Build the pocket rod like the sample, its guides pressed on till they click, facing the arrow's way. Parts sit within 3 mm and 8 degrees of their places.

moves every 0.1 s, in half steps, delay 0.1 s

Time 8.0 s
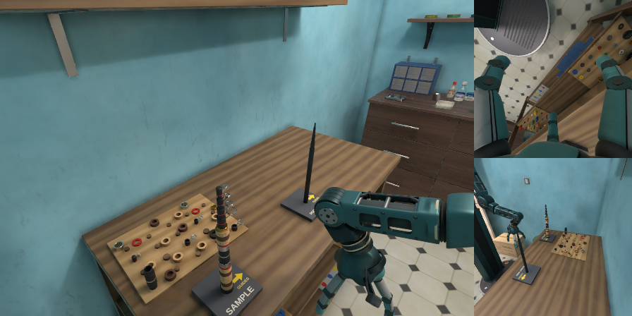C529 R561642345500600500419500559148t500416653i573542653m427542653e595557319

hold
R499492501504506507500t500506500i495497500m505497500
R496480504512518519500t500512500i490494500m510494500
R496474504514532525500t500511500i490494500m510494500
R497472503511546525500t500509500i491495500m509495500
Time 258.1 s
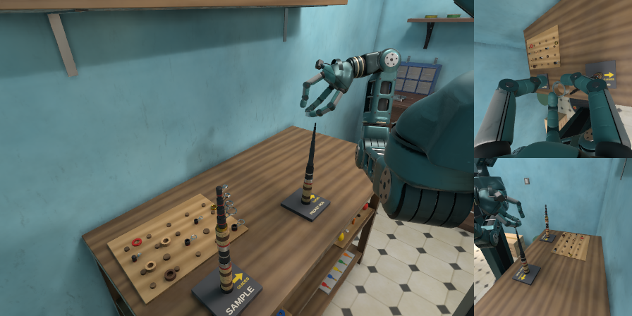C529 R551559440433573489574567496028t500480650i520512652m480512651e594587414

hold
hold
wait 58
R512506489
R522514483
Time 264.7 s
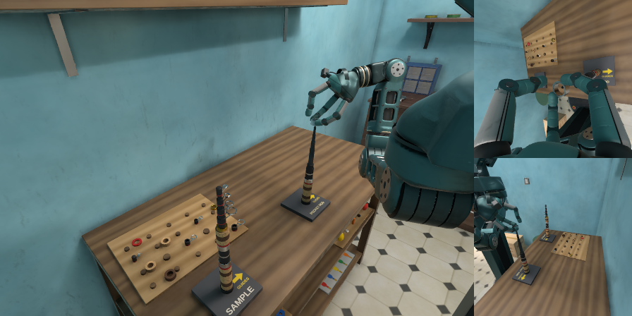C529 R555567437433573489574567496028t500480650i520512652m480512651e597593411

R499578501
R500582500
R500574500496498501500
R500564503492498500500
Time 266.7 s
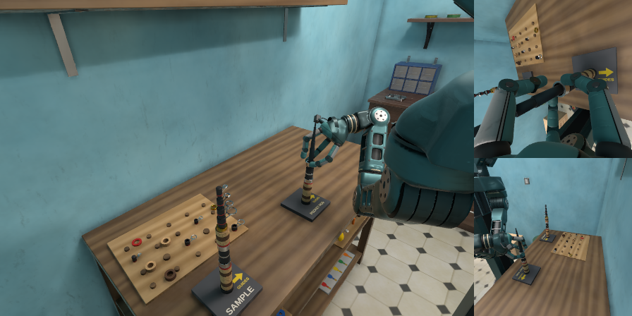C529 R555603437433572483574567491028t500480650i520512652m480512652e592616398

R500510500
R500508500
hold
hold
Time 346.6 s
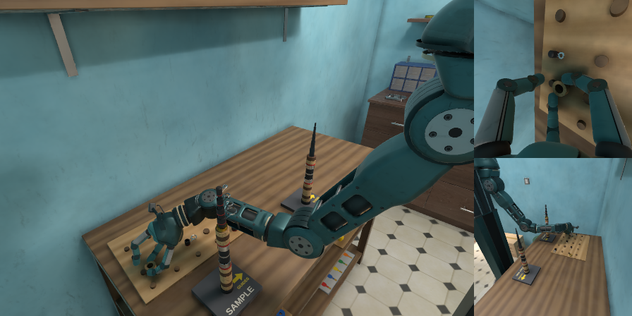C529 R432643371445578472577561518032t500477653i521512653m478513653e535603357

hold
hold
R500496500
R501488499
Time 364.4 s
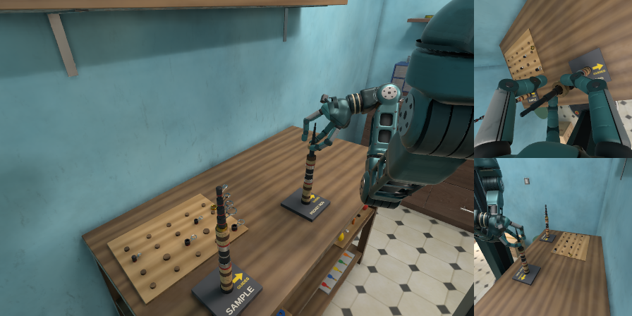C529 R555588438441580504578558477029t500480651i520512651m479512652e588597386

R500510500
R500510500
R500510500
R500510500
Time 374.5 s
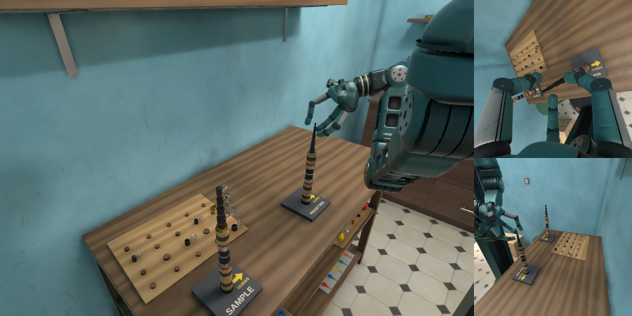C529 R559573438441581503578558477043t500470653i526515652m474515653e592590393

R509446510527502492500
R505454509534502490500
R498460504536502489500
R490466501536502489500
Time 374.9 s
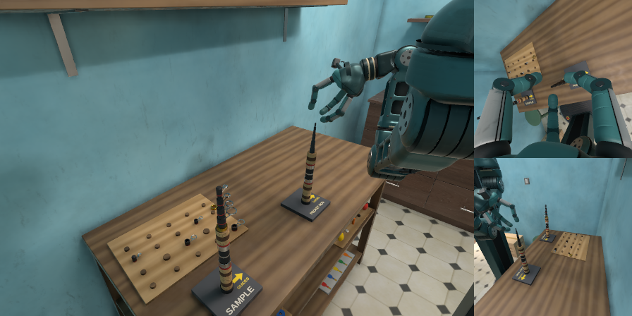C529 R561562441446582522581557488043t500470653i526515652m474515653e595584398

R485472498534500490500
R476478494536496492500
R468486491536494492500
R455498486534492493500
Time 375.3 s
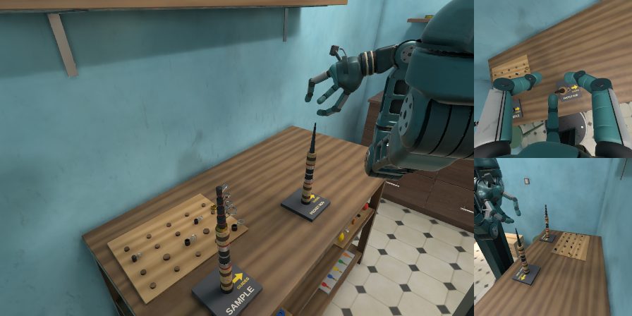C529 R557556441452576543585552503043t500470653i526515652m474515653e594583399

R443512481534490496500
R432528478531488496500
R425542476527486497500
R420558477521484500500
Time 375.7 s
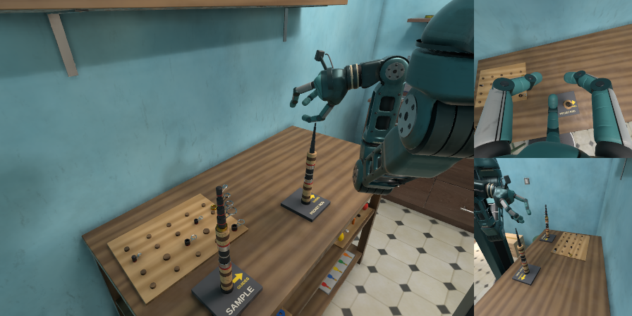C529 R541561436450565558586545525043t500470653i526515652m474515653e582595390

R420566480517484501500
R422572485513484499500
R424576488510484496500
R427580493509484495500
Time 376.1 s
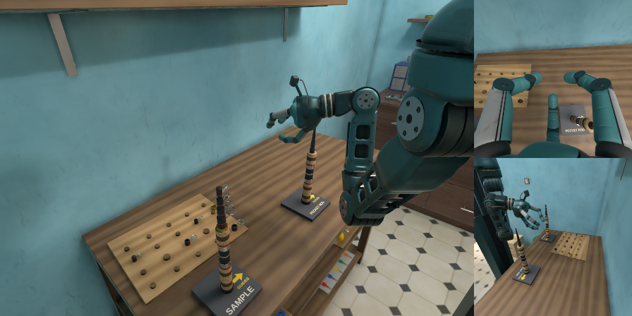C529 R524576433444559558583540539043t500470653i526515652m474515653e571606374

R428580498509484492500
R429580499506482492500
R429580502500482492500
R430580506486484491500
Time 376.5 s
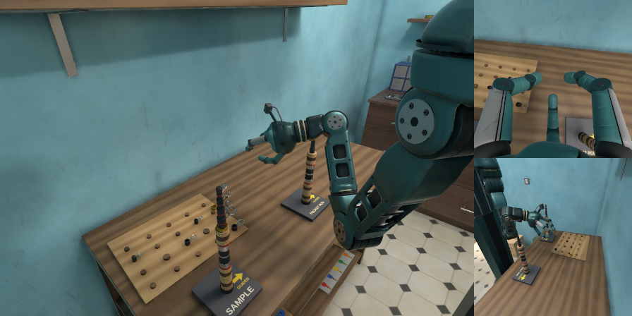C529 R510591433441560554580534550043t500470653i526515652m474515653e567610365

R433578509474484492500
R436576512468484491500
R440574514467486490500
R444570513467488490500
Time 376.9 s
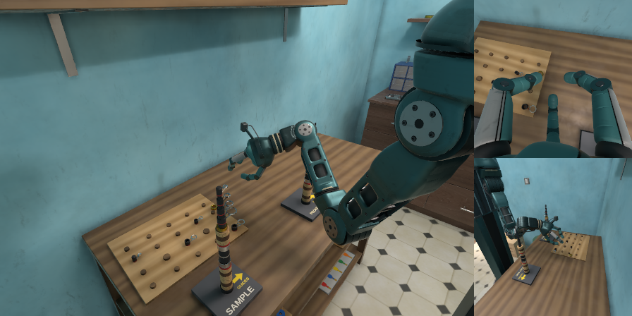C529 R495609434440573534576539552043t500470653i526515652m474515653e562608369

R447566510467488490500
R451560509467490487500
R454556509467492487500
R460550506468492486500
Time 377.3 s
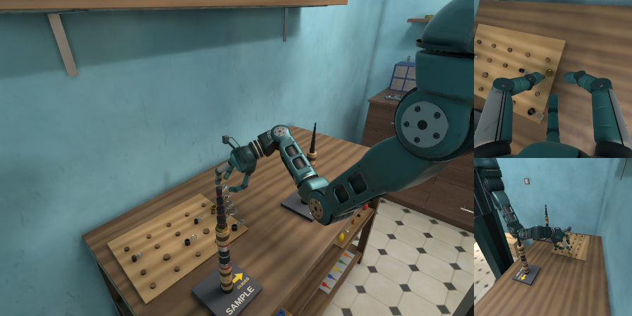C529 R484623436445583509576545548043t500470653i526515652m474515653e555601379

R467544503467494484500
R476536497467496484500
R481530493468496486500
R489516494481496490500
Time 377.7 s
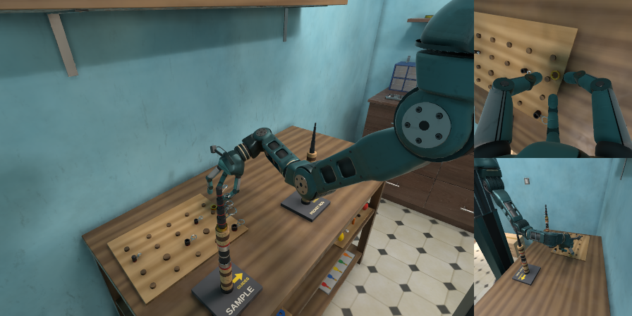C529 R478633435455588485579547540043t500470653i526515652m474515653e547591390

hold
hold
hold
hold
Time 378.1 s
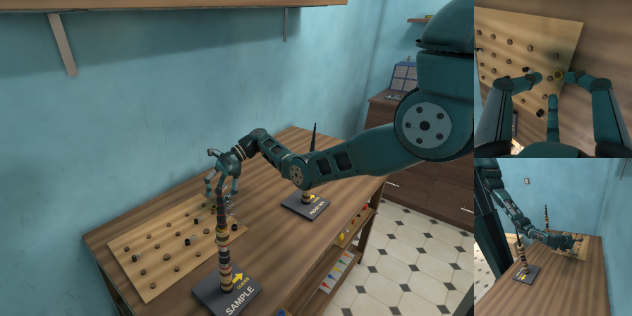C529 R477634434458588479580547538043t500470653i526515652m474515653e544586394

hold
hold
R493514498t500505500i496498500m504497500
R485526495
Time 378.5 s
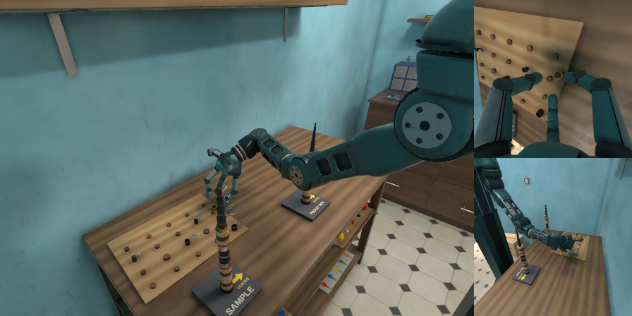C529 R476635434458588480580547538041t500471653i525515652m475515653e544586394

R482532492i496498500
R483534493t500504499i497498499m504498499
R488528495t500510496i489494495m512493495
R490518495t500500499i499500500m501500500
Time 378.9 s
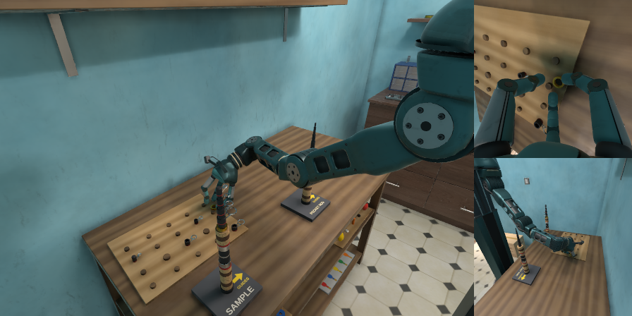C529 R473641433458588479580547538031t500477652i521512652m479512652e542584394

R494510497t500497501
hold
Rm494503502
Rm494504503
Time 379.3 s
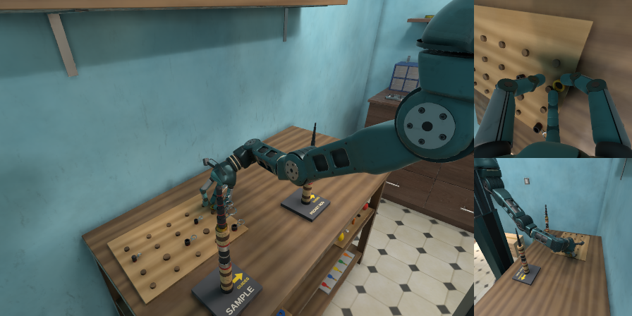C529 R472643433458588480579547538028t500476652i521512652m483510650e541583395

Rm493504503
Rm493504503
Rm492505503
Rt500502500i499499500m497502502
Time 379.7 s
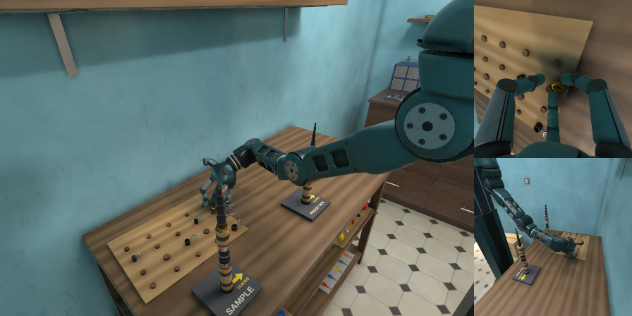C529 R472643433458588480580547538033t500476652i521512652m477513653e541583395

Rt500505500i494497500m505497500
R500500500m511494499
Rt500505500i496498500m502499499
Rt500505500i496498500
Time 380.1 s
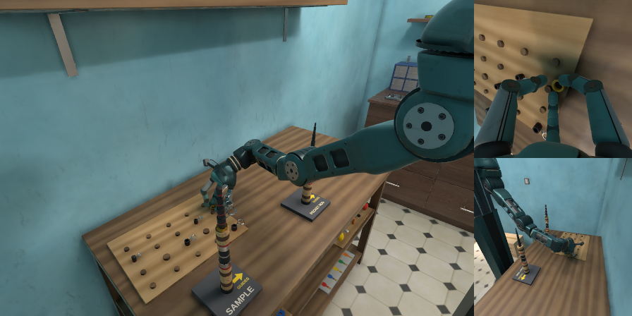C529 R472643433458588480580547538024t500480652i516509652m480512654e541583395

Rt500502499i497498499m506497497
Rt500501499m507496498
Rt500501500i500500501m501499500
Rt500499500i501500500
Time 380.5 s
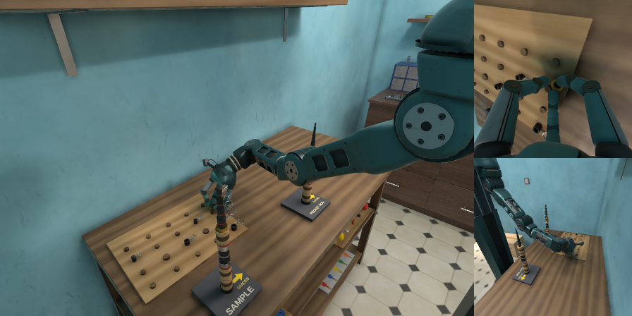C529 R472643433458588480580547538018t500484652i514508652m484509652e541583395

Rt500501500i497498499m501499499
Rt500502499m503498499
Ri497498499
Rt500501500
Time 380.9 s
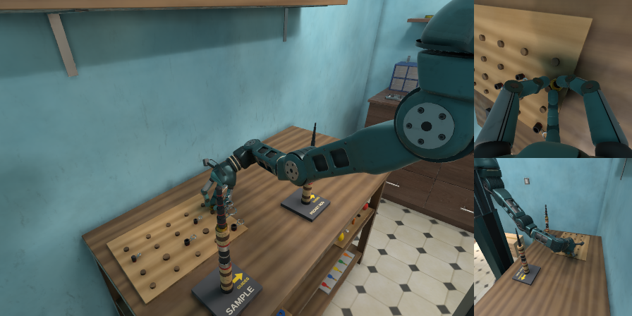C529 R472643433458588480580547538016t500485651i514508652m484510652e541583395

hold
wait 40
R500498500
R500492500
R500486500
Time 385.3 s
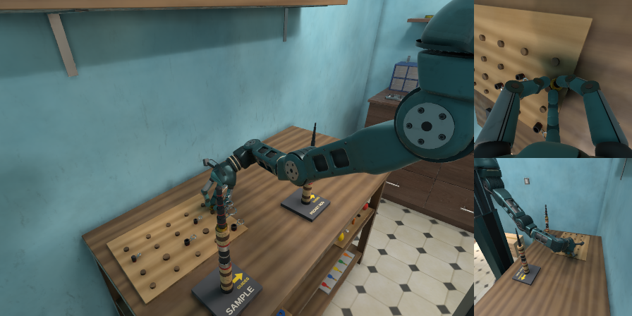C529 R472643433458588480580547538016t500485651i514508652m484509652e541583395

R500482500
R500480500
R500478500
R500480500
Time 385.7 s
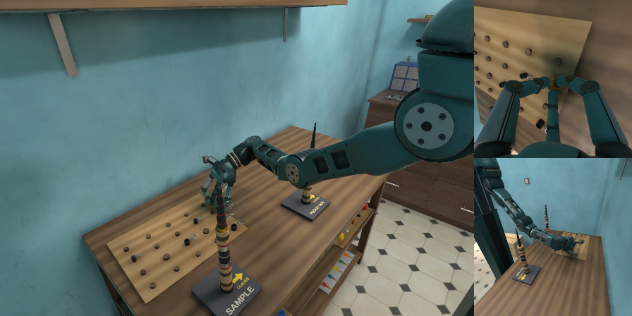C529 R472639433458588480580547538016t500485651i513508652m484509652e541585394

R499488499
hold
hold
hold
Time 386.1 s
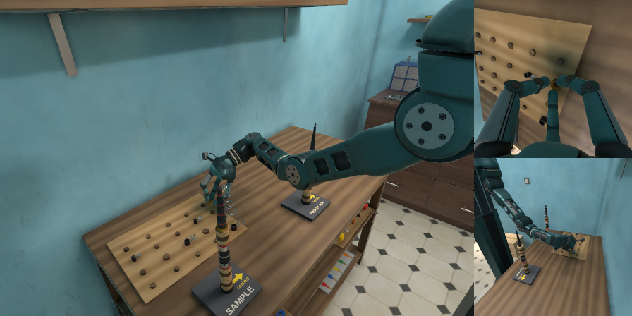C529 R472637433458588480580547538016t500485651i513508652m484509652e541585393

R504488502512502508500
R510474502526502514500
R519466497533504516500
R524460494534504517500
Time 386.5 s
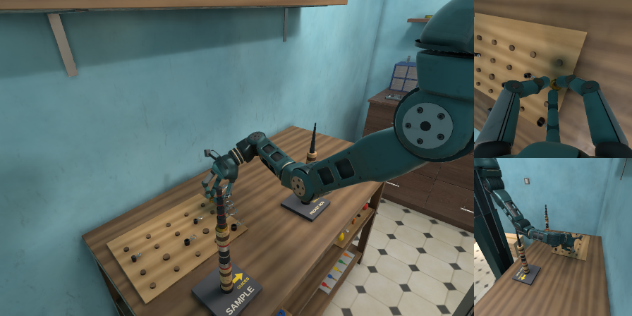C529 R474632433450587495577547544016t500485651i513508652m484509652e546594386

R532456490532504517500
R539450486530506516500
R548444481532508514500
R556438479532510514500
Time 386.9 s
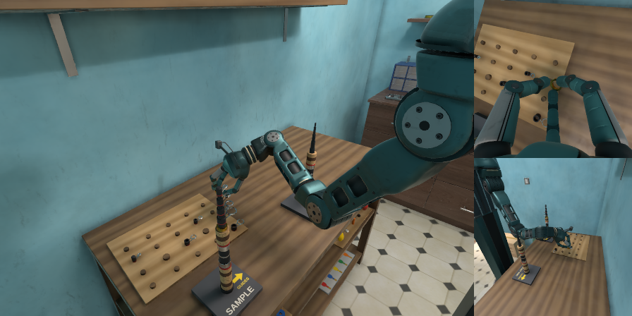C529 R481623431442580514574544551016t500485651i513508652m484509652e553602376

R563434478532512514500
R568430479530514513500
R572430484528516510500
R573430488521518508500
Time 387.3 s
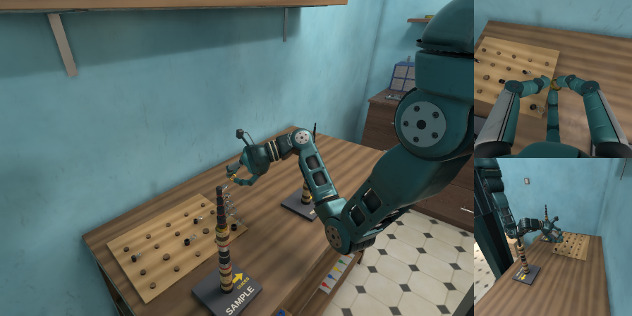C529 R495608427437568538575539554016t500485652i513508652m484509652e562610363

R574428493507518507500
R575426497490518507500
R578426503481520503500
R579428507479520503500
